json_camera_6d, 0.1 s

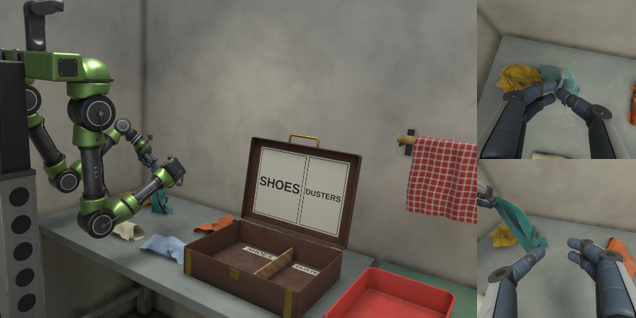R -290 97 1828, 13 29 95, 98 12 -18, 34, tips 0 -26 145, 12 25 147, -12 25 147. L -427 26 2021, 22 73 65, 87 17 -47, 0, tips 0 8 143, 12 -8 145, -12 -8 145. Base. Camera 1532, 5 -97 -23
{"right": {"position": [-0.290, 0.097, 1.828], "rotation": [0.168, -0.948, 0.270, 0.977, 0.123, -0.176], "gripper": 0.034, "thumb": [0.000, -0.026, 0.145], "index": [0.012, 0.025, 0.147], "middle": [-0.012, 0.025, 0.147]}, "left": {"position": [-0.427, 0.026, 2.021], "rotation": [0.451, -0.668, 0.592, 0.866, 0.166, -0.472], "gripper": 0.000, "thumb": [0.000, 0.008, 0.143], "index": [0.012, -0.008, 0.145], "middle": [-0.012, -0.008, 0.145]}, "base": [0.000, 0.000, 0.000]}

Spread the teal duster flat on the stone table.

{"right": {"position": [-0.306, 0.093, 1.809], "rotation": [0.120, -0.978, 0.170, 0.990, 0.107, -0.087], "gripper": 0.034, "thumb": [0.000, -0.026, 0.145], "index": [0.012, 0.025, 0.147], "middle": [-0.012, 0.025, 0.147]}, "left": {"position": [-0.426, -0.020, 2.006], "rotation": [0.388, -0.770, 0.507, 0.887, 0.161, -0.433], "gripper": 0.000, "thumb": [0.000, 0.001, 0.140], "index": [0.012, -0.003, 0.143], "middle": [-0.012, -0.002, 0.142]}, "base": [0.000, 0.000, 0.000]}
